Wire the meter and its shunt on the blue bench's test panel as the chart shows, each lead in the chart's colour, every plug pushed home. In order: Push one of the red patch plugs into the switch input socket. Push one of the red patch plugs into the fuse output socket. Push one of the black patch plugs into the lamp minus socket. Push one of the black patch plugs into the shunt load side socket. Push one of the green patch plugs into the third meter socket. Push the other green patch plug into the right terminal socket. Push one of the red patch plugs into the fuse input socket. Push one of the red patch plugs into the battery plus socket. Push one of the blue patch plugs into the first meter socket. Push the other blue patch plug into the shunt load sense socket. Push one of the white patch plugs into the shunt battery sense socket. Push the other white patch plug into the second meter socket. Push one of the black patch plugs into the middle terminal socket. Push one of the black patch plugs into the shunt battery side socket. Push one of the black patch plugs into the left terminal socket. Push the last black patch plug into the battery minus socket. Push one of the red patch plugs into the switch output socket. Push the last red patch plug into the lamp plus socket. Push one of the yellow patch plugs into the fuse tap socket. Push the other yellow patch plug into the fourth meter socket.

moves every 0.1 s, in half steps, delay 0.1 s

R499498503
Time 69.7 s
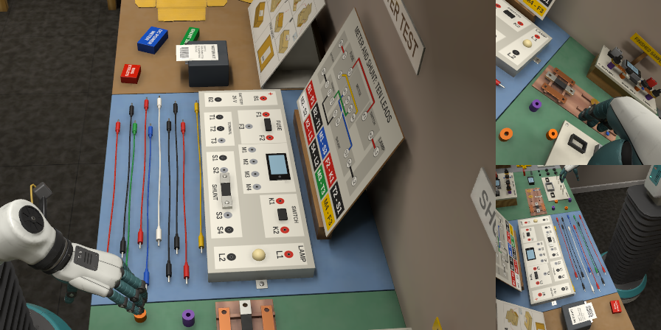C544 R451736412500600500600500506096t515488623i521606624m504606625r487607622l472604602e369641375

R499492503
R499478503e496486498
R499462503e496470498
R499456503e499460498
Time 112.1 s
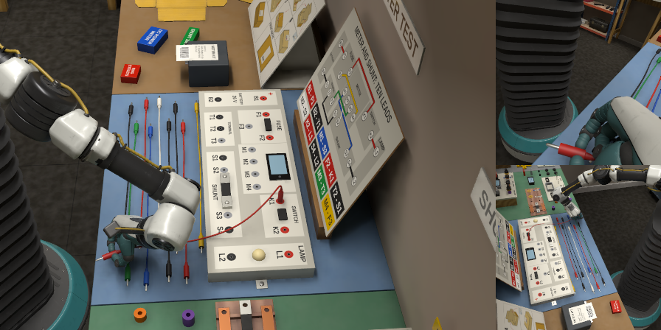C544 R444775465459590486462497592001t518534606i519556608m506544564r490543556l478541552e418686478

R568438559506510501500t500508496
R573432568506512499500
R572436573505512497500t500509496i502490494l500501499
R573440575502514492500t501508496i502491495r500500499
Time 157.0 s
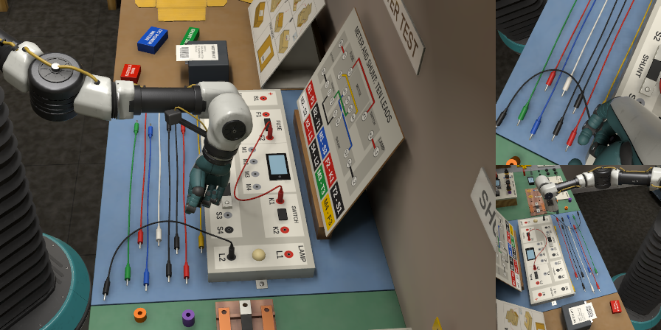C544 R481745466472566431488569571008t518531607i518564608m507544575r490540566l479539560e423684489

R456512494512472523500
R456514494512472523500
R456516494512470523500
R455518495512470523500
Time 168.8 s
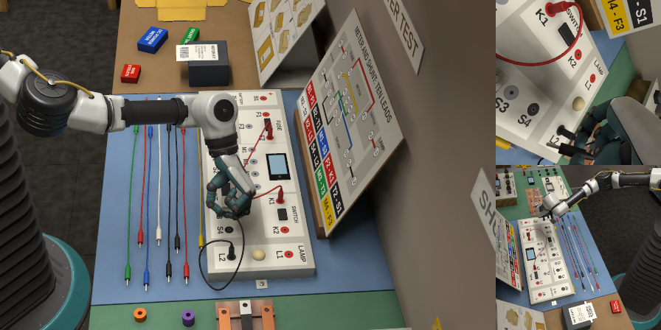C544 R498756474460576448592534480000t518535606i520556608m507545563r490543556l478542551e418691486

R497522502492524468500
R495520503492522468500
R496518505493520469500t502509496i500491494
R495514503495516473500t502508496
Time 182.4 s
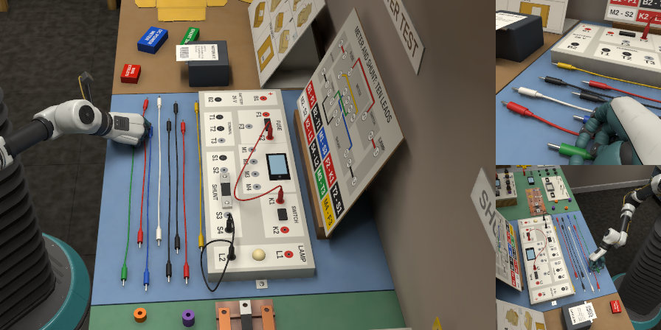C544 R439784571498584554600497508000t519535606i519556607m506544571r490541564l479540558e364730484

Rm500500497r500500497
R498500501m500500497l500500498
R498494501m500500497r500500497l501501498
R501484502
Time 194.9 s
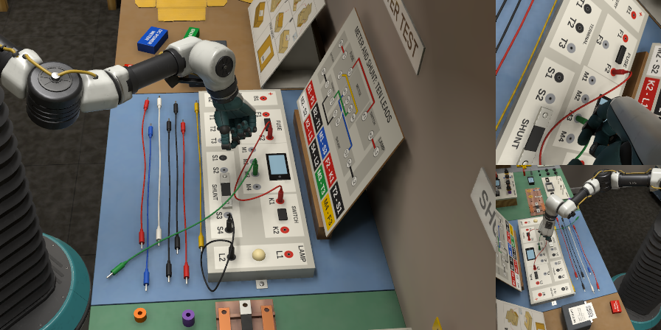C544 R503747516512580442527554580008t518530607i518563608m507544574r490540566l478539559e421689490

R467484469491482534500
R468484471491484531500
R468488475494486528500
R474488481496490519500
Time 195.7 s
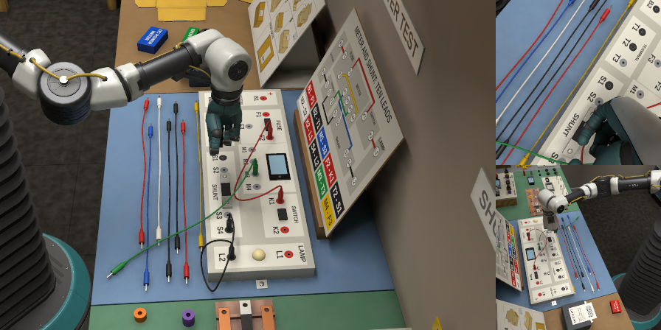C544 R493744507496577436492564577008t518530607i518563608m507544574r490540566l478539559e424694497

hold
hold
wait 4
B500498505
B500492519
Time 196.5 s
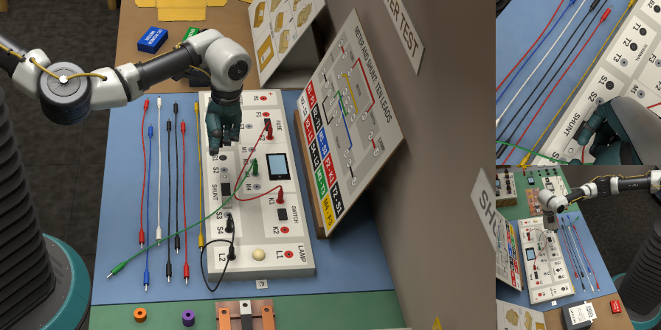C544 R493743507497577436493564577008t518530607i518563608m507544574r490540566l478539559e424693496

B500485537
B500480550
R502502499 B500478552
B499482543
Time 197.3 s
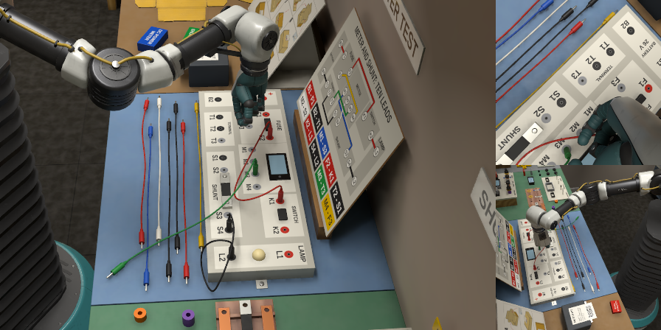C544 R509744532508576436479564574008t518530607i518563608m507544574r490540566l478539559e443693509

hold
hold
hold
hold
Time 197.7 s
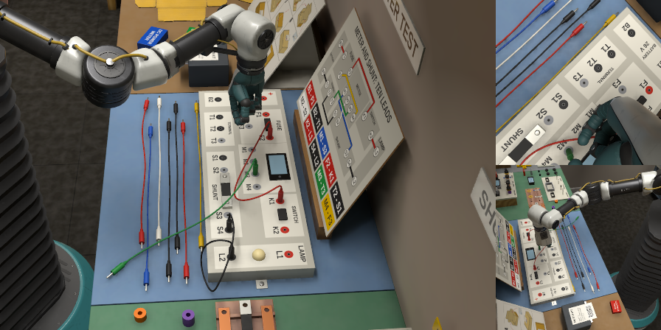C544 R508744532508577436479564574008t518530607i518563608m507544574r490540566l478539559e442693509

hold
hold
hold
hold
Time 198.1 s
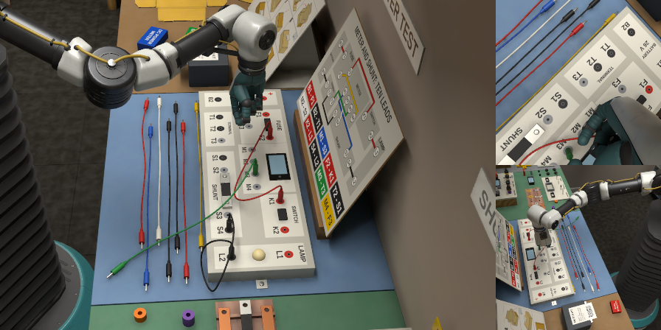C544 R509744532508577436479564574008t518530607i518563608m507544574r490540566l478539559e442693509

R487500494503498508500
R477504486506494517500
R466506476510490527500
R458508470513488532500
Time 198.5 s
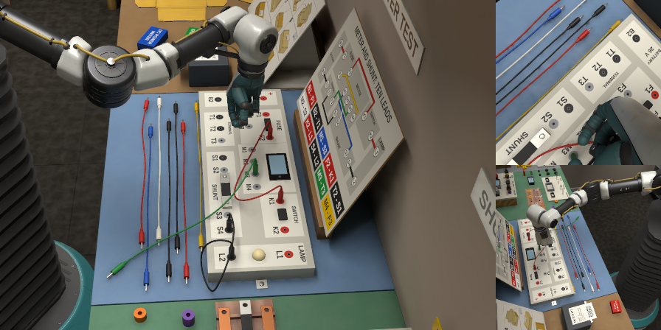C544 R506745530504579438473560575008t518530607i518563608m507544574r490540566l478539559e442692508

R450508465515486535500
R448508462516486537500
R447506460516488537500
R445506461518488536500
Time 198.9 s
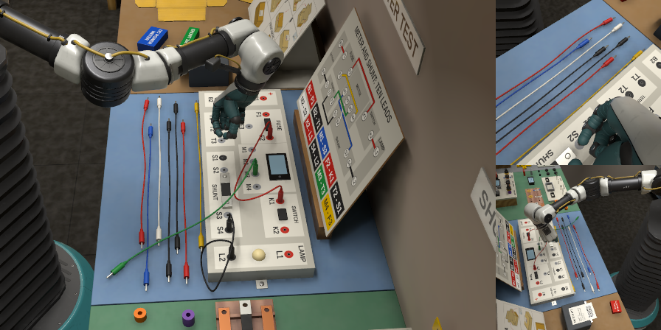C544 R497747524490584446453544577008t518530607i518563608m507544574r490540566l478539559e442688505

R442506460518488536500
R437508459518486536500
R432510460518486536500
R430512456517484534500
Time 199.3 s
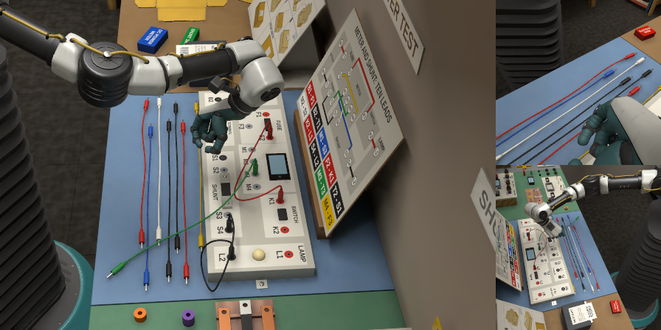C544 R486750516473585455438521575008t518530607i518563608m507544574r490540566l478539559e442686503

R427520447518484533500
R422528435517486532500
R423532421515490528500
R429534412512492523500
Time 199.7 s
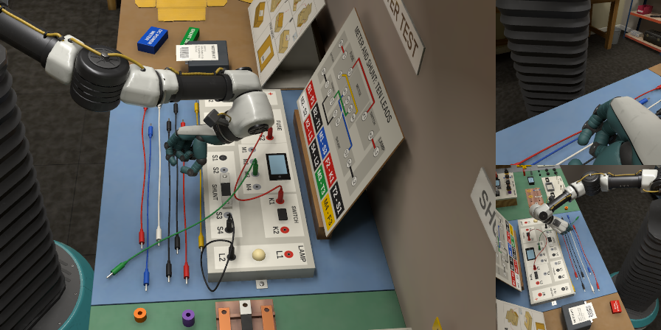C544 R472755505459582461428497570008t518530607i518563608m507544574r490540566l478539559e440686498

R436536405510492515500
R441540402507494507500
R447544403502492499500
R449548407499490494500
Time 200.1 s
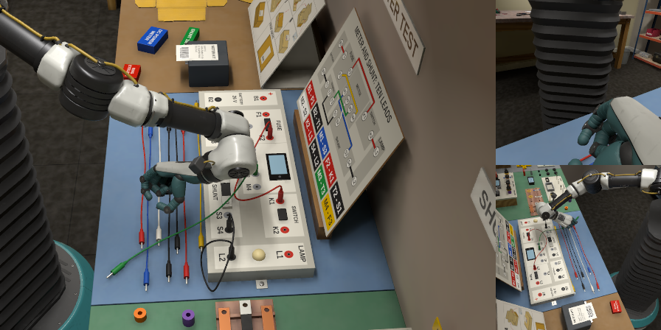C544 R461763486453581464426486566008t518530607i518563608m507544574r490540566l478539559e437687493

R452546419496488490500
R456544433495486489500
R464534454496486490500
R473522472497490492500
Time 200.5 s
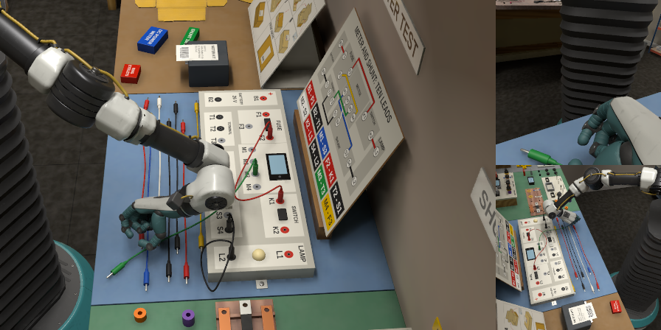C544 R453774470461583459420492560008t518530607i518563608m507544574r490540566l478539559e433687488

R486508490
R493498500499498498500
hold
hold
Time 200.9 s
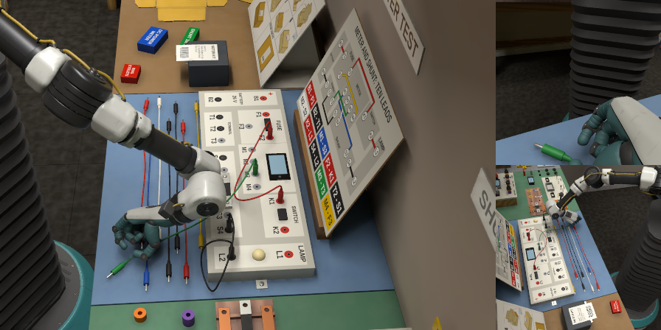C544 R451776467464583458418494557008t518530607i518563608m507544574r490540566l478539559e432686486

hold
hold
hold
R497492507
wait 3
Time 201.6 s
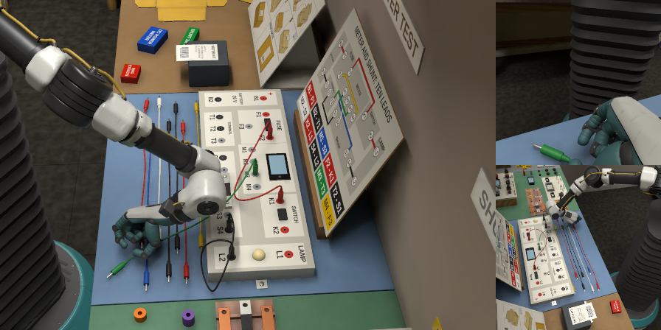C544 R451776467464583457418494557008t518530607i518563608m507544574r490540566l478539559e433685486

R480506487500508496500
R465518470499516491500
R465524470499514494500
R479522485
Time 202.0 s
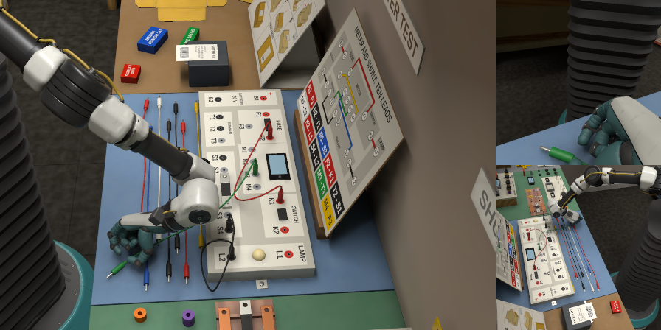C544 R447779463464584459422497562008t518530607i518563608m507544574r490540566l478539559e432684485

R490520499
R495512503
R496504505
hold
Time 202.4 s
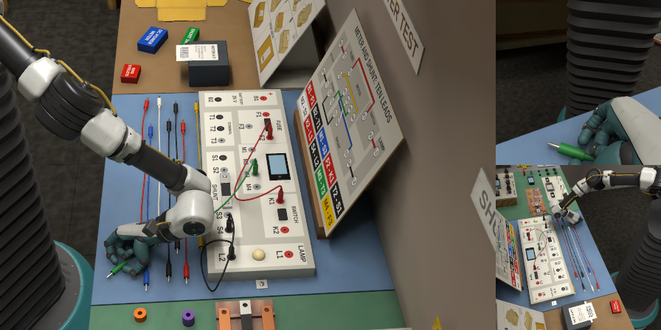C544 R446783462464584460423497563008t518530606i518563608m507544574r490540566l478539559e429690484

Rt499500500
hold
hold
hold
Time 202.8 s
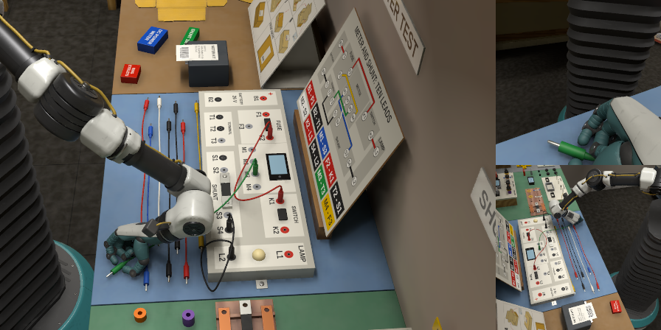C544 R446784462464584460422497563008t518531606i518563608m507544574r490540566l478539559e428691484

Rt498500501
hold
Rt499505501i501495500
hold
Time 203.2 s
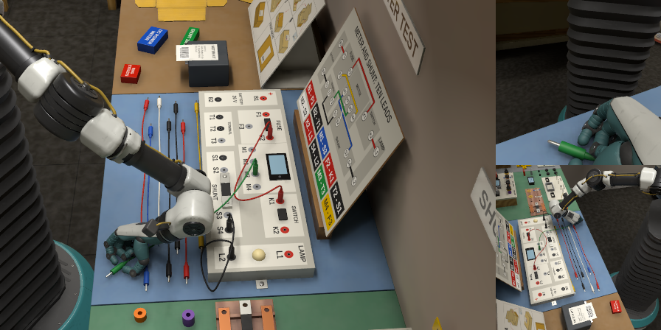C544 R446783462464584460422497563007t518531606i518563608m507544574r490540566l478539559e428691484

Rt500504500i501495500
Rt499503500i500495500
Rt499498499i500499499
Rt500502498i501496498m500500499r500500499l500500499
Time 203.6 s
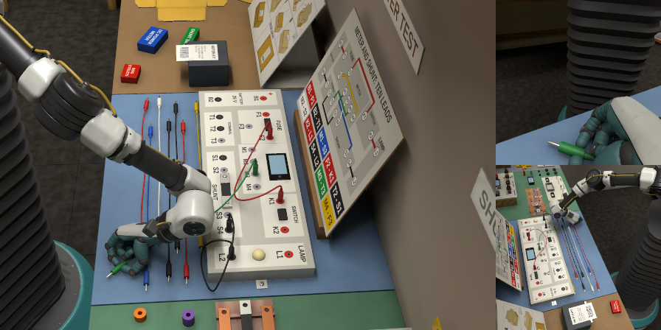C544 R446783462464584460422497563001t518534607i518558609m507544574r490540566l478539559e428691484

Rt500507496i501492495m500500497r500500497l501500497
Rt500509496i501490495
Rt500506498i501494497m500500497r500500497
Rt500503499i501496499m500500497r500500497l501500498
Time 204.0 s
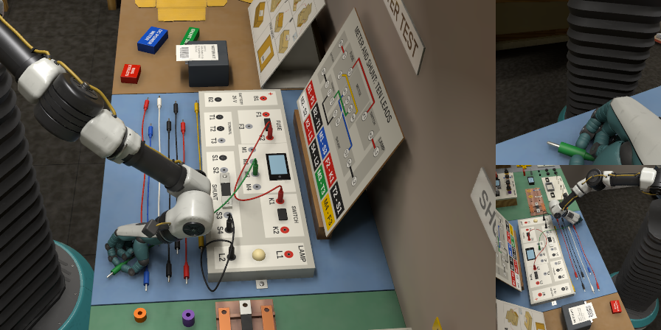C544 R446784462464584460422497563000t518535605i519556607m507544572r490540564l479539557e428691484

R498490504m500500497l501500498
R498484504t500504498i501495498m500500497r500500497l500500498
R497474502m500500497r500500497l500500498
R497466502m500500497l500500498
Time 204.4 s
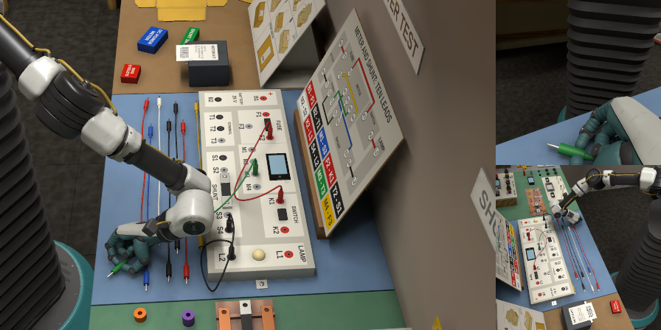C544 R446783462464584460422497563000t518534606i519556608m507544568r490540560l479539555e429690484

R496464505m500500497r500501498l500501498
R496466505500502504500
R496472505501502506500
R495482503501502506500t500504499m500501499r500501499l500501499
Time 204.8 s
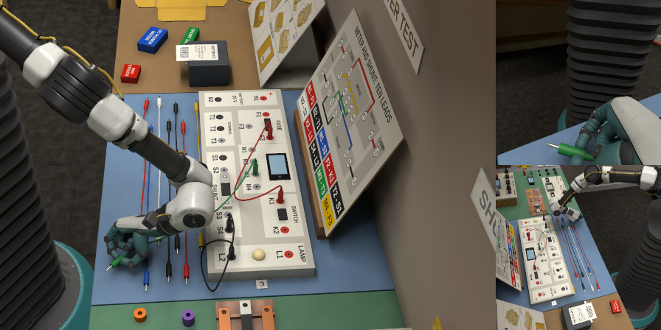C544 R446777462463584460423496563000t518535606i519556608m507544565r490540558l479540552e432682485

hold
R495494503
Rt500504498r500502499
hold
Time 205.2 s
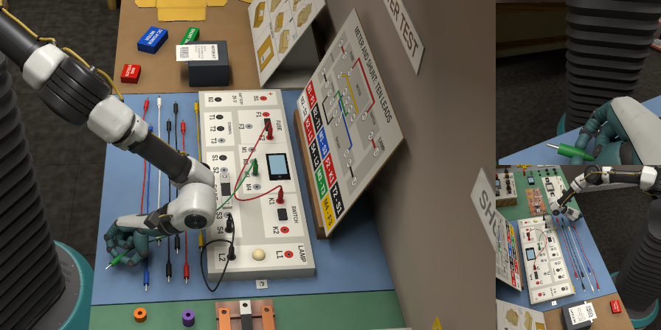C544 R446776462461583461423494564001t518534606i519556608m507545564r490541557l478541552e432683485

R498492508t501506497
R508484524497506502500t501508496i501493496
R520472544496510505500t501509496i501492496m500500499
R533456569494516509500
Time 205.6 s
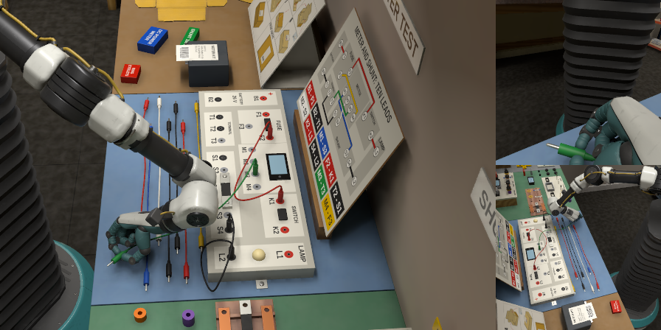C544 R447775464459582461425494566001t518535606i519556608m507545564r490543557l478541552e432683485

R542446587490518511500r499500499
R546438596490518511500
R546436596490516511500t501510495i502491495l500501499
R544438597488514507500t501512494i502489494
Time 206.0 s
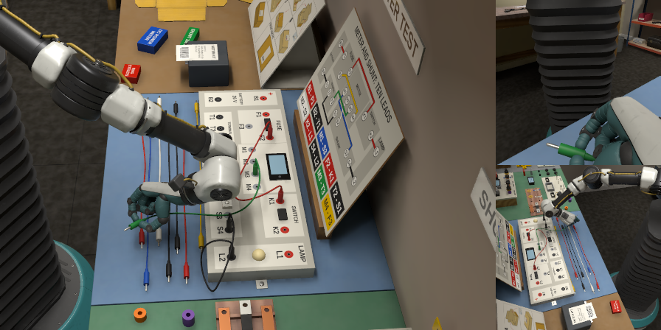C544 R456766481449577462433493574000t518535606i519556608m507545563r490543556l478541551e435684490

R542442598486514504500t502514492i503487492
R543446600485514498500t502515492i503486491
R545452602483514492500t501511494i502489494m500501499
R546456604479514485500t501509495i502491495
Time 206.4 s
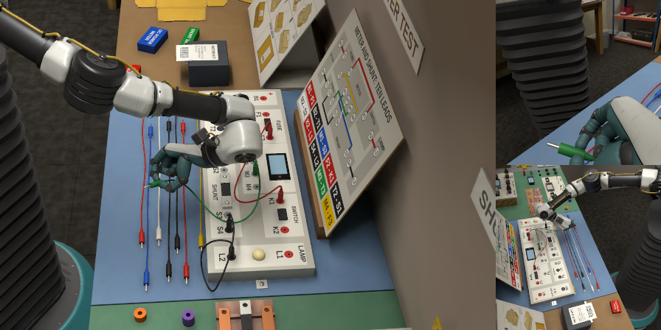C544 R465755499444573460440499580000t518535606i519556608m507545563r490543556l478542551e439685495

R545458599476516480500t501510495r500501500
R544466590476520477500t501512494i502489494
R541474581479522473500t501510495i501490494
R539484570482524471500t502512494i502489493
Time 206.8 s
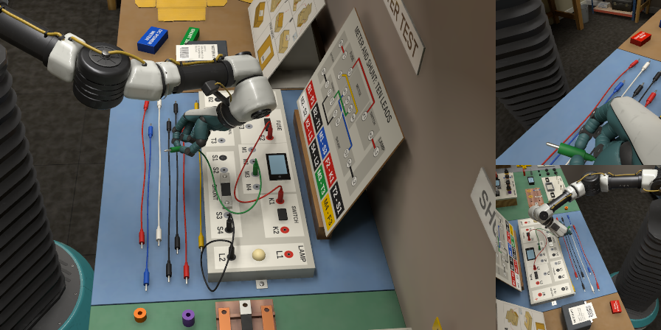C544 R475748518449573454451520585001t517535606i519556608m507546562r490543556l478542551e441685500

R537490559483524468500t502513493i503487492
R536494553483524468500t502515491i503486491
R532496548485522469500t502517490i503484489
R532498544485522469500t502516491i503485490
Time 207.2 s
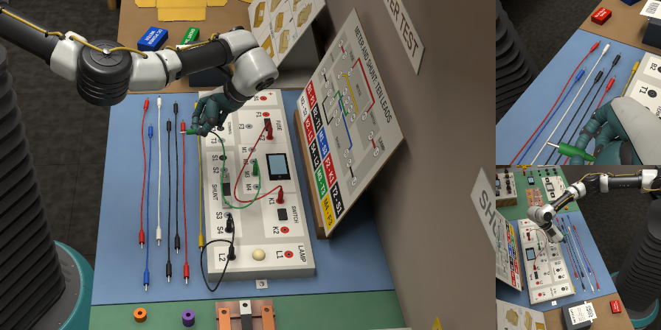C544 R483747530457577452471538588001t518535606i519556608m507546562r490543556l478542551e442685501

R532498539485524469500t502514492i503486491
R530500538487524468500t502512493i502488492
R529502536486522466500t501509495i501491495r500500499
R526502531486520466500i502492495
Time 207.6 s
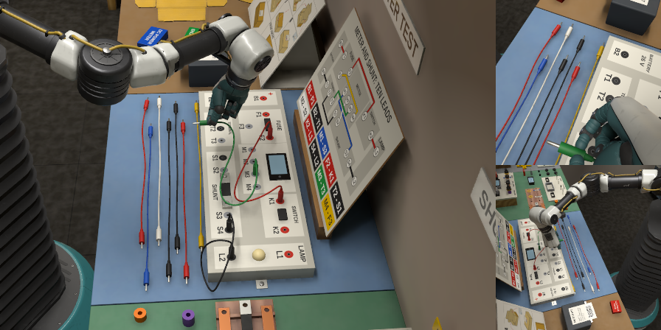C544 R491748538466580451495550586000t518535606i519556608m507546562r490543556l478542551e442684502

R523502530486520466500
R520502528488522465500
R518506529488522465500
R514506527491520466500
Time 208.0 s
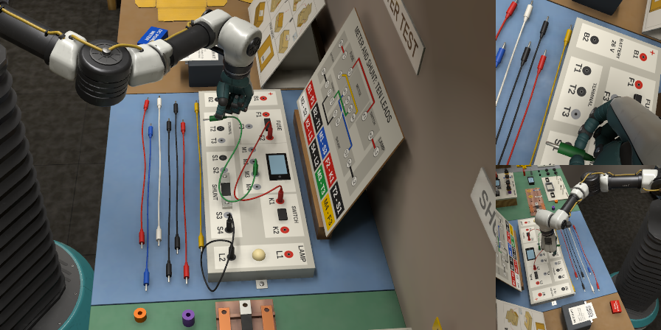C544 R496749543478582447520557580001t518535606i520556608m507546562r490543555l478542550e442684501

R511508526492520465500
R508508521494520464500
R507510519494522464500
R505512516497522464500
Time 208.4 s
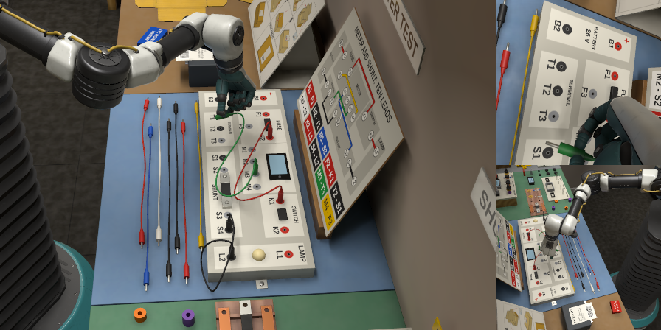C544 R500751548490583445543553573001t518535606i520556608m507546562r490543555l478542550e441685499

R504516514501520464500i501491495r500500501
R504516510503520463500
R501518506504520465500
R501520502506520464500
